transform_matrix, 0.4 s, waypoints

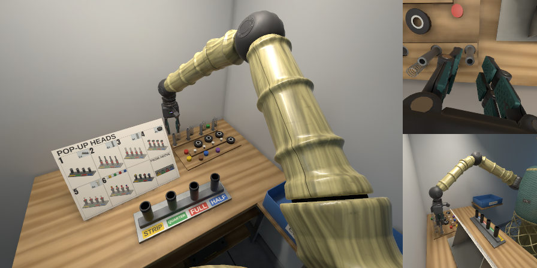R 896 -181 137, 0 0 -100, 13 99 0, 36. Base. Camera 129 -33 712, 72 -30 -63, -38 -93 0
matrix: -0.992 0.128 -0.004 0.896 0.128 0.992 -0.004 -0.181 0.003 -0.005 -1.000 0.137; gripper: 0.036
base: 0.000 0.000 0.000

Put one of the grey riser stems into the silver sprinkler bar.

matrix: -0.992 0.125 -0.002 0.896 0.125 0.992 -0.006 -0.181 0.001 -0.007 -1.000 0.108
